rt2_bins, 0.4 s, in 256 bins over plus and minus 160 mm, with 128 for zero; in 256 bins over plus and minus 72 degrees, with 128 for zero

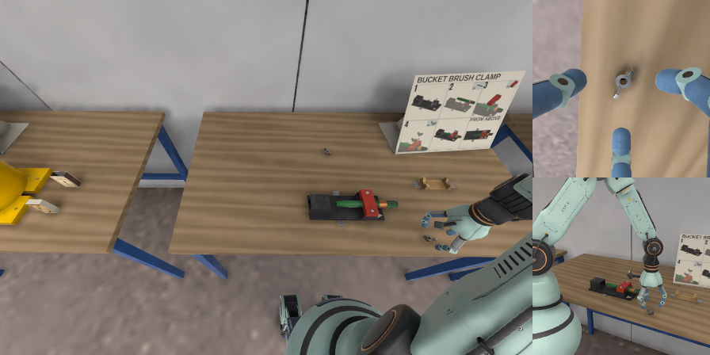R 247 -324 60, 0 1 -100, 93 -36 0, 64, tips 0 -40 147, 34 20 147, -35 20 147. Base. Camera 42 210 698, 54 0 -84, 0 -100 0

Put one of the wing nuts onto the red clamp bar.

0 130 126 122 128 128 129 171 128 138 128 119 123 128 137 123 128 128 128 128
